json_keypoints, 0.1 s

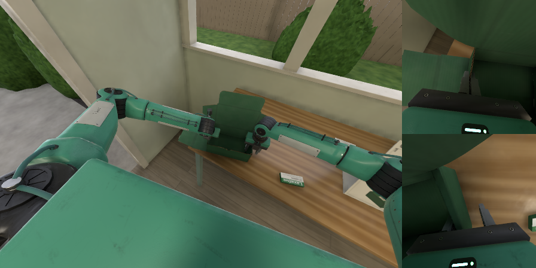R 584 -104 34, 2 0 -100, -2 -100 0, 48. L 601 142 59, 52 1 -86, 1 -100 0, 2. Base. Camera 125 27 684, 57 21 -79, 35 -94 0
{"right": {"points": [582.1, -104.7, 153.8, 585.0, -70.3, 33.9, 583.6, -138.5, 33.7]}, "left": {"points": [539.3, 140.8, 161.9, 601.5, 130.6, 59.1, 601.2, 152.6, 59.1]}, "base": [0.0, 0.0, 0.000]}

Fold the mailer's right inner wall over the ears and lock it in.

{"right": {"points": [564.0, -109.4, 152.9, 574.7, -70.5, 33.0, 553.0, -147.8, 32.8]}, "left": {"points": [540.4, 141.9, 155.3, 600.9, 132.1, 51.6, 600.7, 152.2, 51.6]}, "base": [-0.1, 0.0, 0.000]}
